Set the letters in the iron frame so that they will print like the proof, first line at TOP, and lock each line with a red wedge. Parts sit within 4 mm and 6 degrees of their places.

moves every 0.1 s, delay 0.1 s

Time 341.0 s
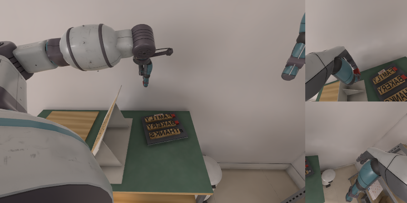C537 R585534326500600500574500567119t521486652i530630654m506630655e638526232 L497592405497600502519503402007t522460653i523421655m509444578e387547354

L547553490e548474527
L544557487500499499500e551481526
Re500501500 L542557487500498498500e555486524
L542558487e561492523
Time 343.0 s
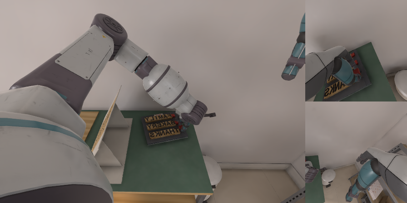C537 R585534326500600500574500568119t521486652i530630654m506630655e638526231 L546658391499600502524502403007t522461653i523421655m509444578e464533378

L502507498502500500500t501493498i501508498
L502509498t500498499i500503499
L500508499t500501500i500499500
L500505500
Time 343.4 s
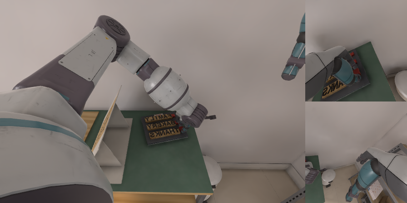C537 R585534326500600500574500567119t521486652i530630654m506630655e638526232 L546660391499600504524504403009t522462653i523421655m509444578e466534378

Li500499500
L500500500t500501500i500499500
Lt500503500i499497500
Lt500505500i499496500
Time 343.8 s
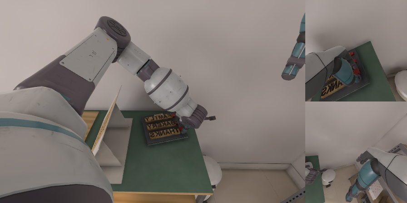C537 R585534326500600500574500568119t521486652i530630654m506630655e638526232 L546661391499600504524504403011t522463653i523419655m509444578e466535378

Li500497500m500501504
Lt500503500i500499500m500501507
L500498500m500500507
L500494500m499500508
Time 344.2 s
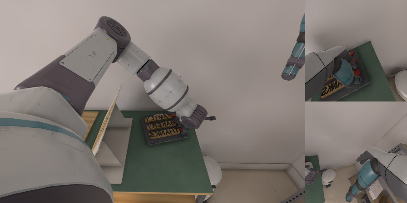C537 R585534326500600500574500568119t521486652i530630654m506630655e638526231 L546661391499600504524504403017t522467653i523415655m509445584e466535378

L500491499m500500503
L500490497m500500503
L502492492m500500503
L504495485
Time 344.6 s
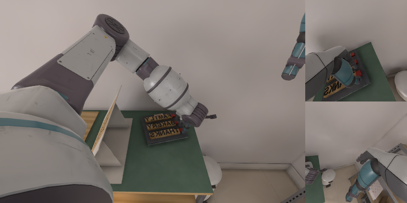C537 R585534326500600500574500568119t521486652i530630654m506630655e638526232 L546658390499600504524504403017t522468653i523415655m509445589e465533378

L505500483m500500503
L503506488
L501508496
L500508499
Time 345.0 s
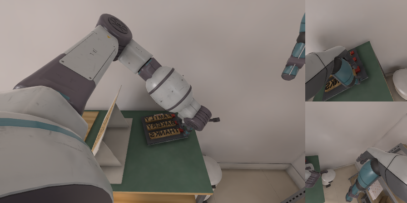C537 R585534326500600500574500568119t521486652i530630654m506630655e638526232 L548659385499600504524504403017t522468653i523415655m509445592e468533378

L500502500
L500495500
L500492500
L499495500
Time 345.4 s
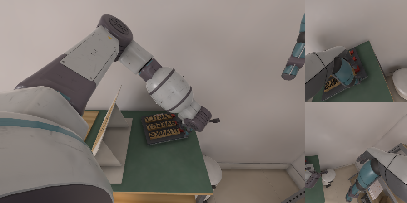C537 R585534326500600500574500568119t521486652i530630654m506630655e638526231 L548658385499600504524504403017t522468653i523415655m509445592e468534378

hold
hold
hold
L501492500
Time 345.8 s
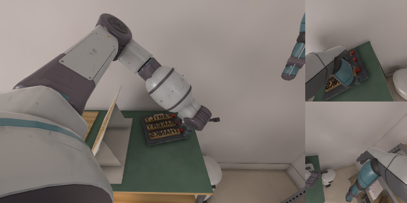C537 R585534326500600500574500568119t521486652i530630654m506630655e638526231 L547658385499600504524504403017t522468653i523415655m509445592e468533378

L500480499
L500462495499500499500
L499450488t500502500i500499500
L497446472498500500500t499506500i499495500
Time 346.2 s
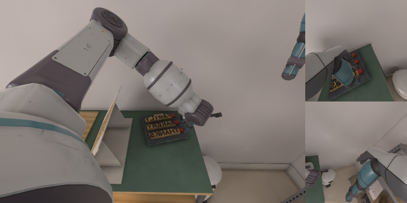C537 R585534326500600500574500568119t521486652i530630654m506630655e638526231 L547648384500600503524503403017t522468653i523415655m509445592e464529377

L496453456498500500500t500509500i499492500e489480496
L496466450498500500500t500511500i499490499e497487497
L497478455498500500500t500511500i499489499e505489497
L498488468t500511500i500489500e507492498
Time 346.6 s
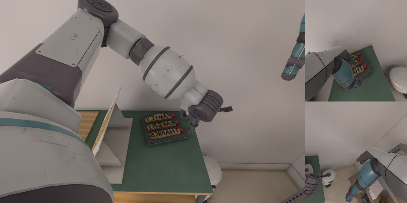C537 R585534326500600500574500568119t521486652i530630654m506630655e638526232 L546631368501600502524501403032t521478653i522406654m509445593e459521376

L499493480t500511500i500489500
L499498490t500511500i500489500
Lt500509500i500492500
Lt500505500
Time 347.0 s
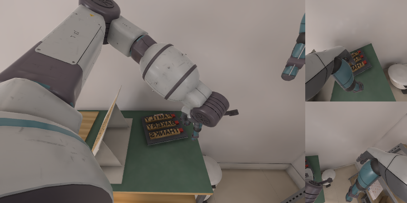C537 R585534326500600500574500568119t521486652i530630654m506630655e638526231 L546628360500600501524501403053t521492653i521391654m509445593e461518375

hold
hold
hold
hold
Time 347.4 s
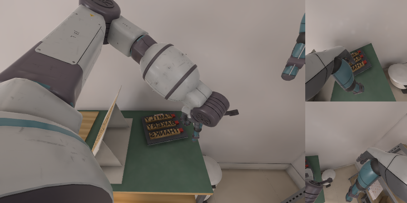C537 R585534326500600500574500568119t521486652i530630654m506630655e638526232 L546628360500600500524500403058t521495653i522389655m509445593e462518375

hold
hold
hold
hold
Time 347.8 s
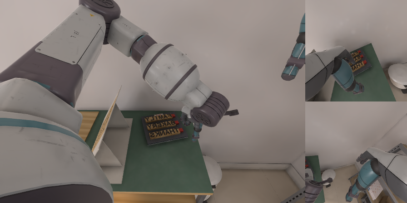C537 R585534326500600500574500568119t521486652i530630654m506630655e638526232 L546628360500600500524500403058t521495653i522389655m509445593e462518375

done
